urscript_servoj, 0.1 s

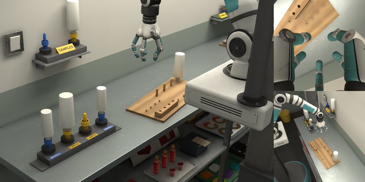R joints 10 24 109 1 47 -10, 557 -83 244, 0 1 -100, 100 0 0, 67, tips 0 -41 147, 40 -13 146, 24 34 147, -24 33 146, -40 -13 146. Torso joints 820. Base. Camera -489 1265 865, 57 -70 -42, -76 -64 4
servoj([0.1706, 0.4189, 1.9008, 0.0097, 0.8205, -0.1770])
rq_move(147)
set_thumb([0.000, -0.041, 0.147])
set_index([0.040, -0.013, 0.146])
set_middle([0.024, 0.034, 0.147])
set_ring([-0.024, 0.033, 0.146])
set_little([-0.040, -0.013, 0.146])
set_torso([0.820])
set_base([0.000, 0.000, 0.0000])

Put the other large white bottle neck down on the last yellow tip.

servoj([0.2667, 0.4536, 1.8485, 0.0018, 0.8357, -0.2667])
set_index([0.039, -0.013, 0.146])
set_little([-0.039, -0.013, 0.146])
